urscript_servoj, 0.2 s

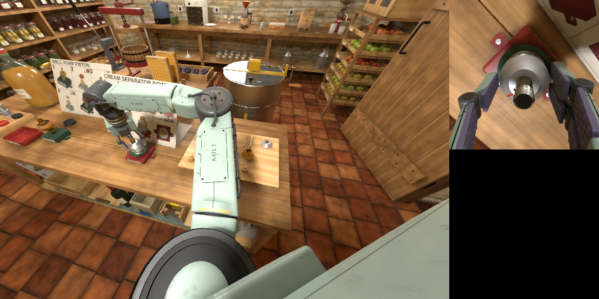R joints 29 104 -93 88 -84 81 49, 809 164 85, 17 4 -98, 17 -98 -1, 60. Torso joints 589. Base. Head -22 48. Camera 229 -30 557, 62 -25 -74, -38 -93 0
servoj([0.4978, 1.8102, -1.6156, 1.5328, -1.4576, 1.4103, 0.8639])
rq_move(127)
set_torso([0.589])
set_base([0.000, 0.000, 0.0000])
set_head([-0.3886, 0.8384])

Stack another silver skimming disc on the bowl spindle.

rq_move(114)
set_head([-0.3867, 0.8384])
